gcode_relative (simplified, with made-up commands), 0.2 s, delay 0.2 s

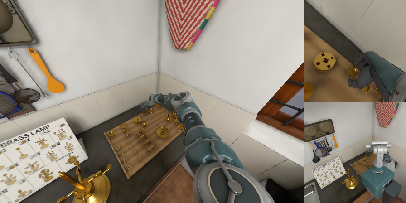R 680 -439 55, 0 1 -100, 100 10 0, 36, tips 15 11 124, 15 81 125, 7 43 74, -10 41 66, -21 39 60. Base. Head -40 38. Camera 121 -62 700, 60 -50 -62, -64 -77 0

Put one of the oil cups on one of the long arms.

G91 G1 X-0.1 Y-0.2 Z-0.5 A0.0 B0.0 C0.0 S27.6
M100 (thumb) 0.0 1.7 0.0
M100 (index) 0.0 -2.7 0.0
